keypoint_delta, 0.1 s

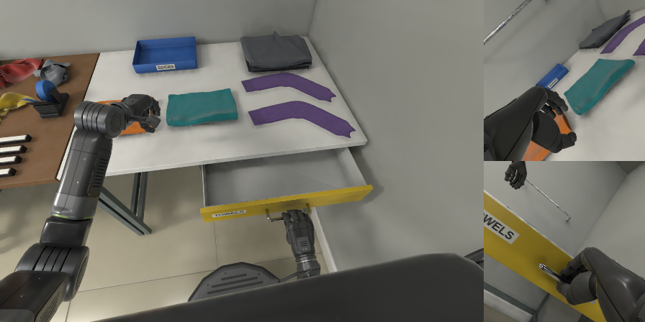R 146 715 256, -13 57 81, -10 -82 57, 0, tips 16 39 123, 21 51 125, 4 49 124, -13 53 121, -27 54 109. L -271 510 486, 2 97 26, -9 26 -96, 42, tips 15 -18 125, 21 -75 125, 4 -75 125, -13 -76 122, -27 -78 109. Base. Head -10 56. Camera 1433, 0 83 55, 100 0 0

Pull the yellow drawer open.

R503500492500499500500499500t505536480i498479488m500496498r501495497l502496498 L500500500500500500500500500t500500500m500500500r500500500l500500500 B500500500
